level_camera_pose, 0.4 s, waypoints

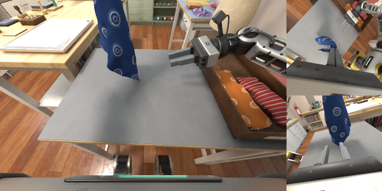R 105 211 322, -95 31 2, 3 0 100, 34. L -105 -40 347, 43 90 -2, 41 -21 -89, 2. Base. Head 0 53. Camera 352, 0 80 61, 100 0 0
R526553330405531502503500600034 L474490337543590498541479411002 B500500500 E500500

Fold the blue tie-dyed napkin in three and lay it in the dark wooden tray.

L474491337542591499567468433000
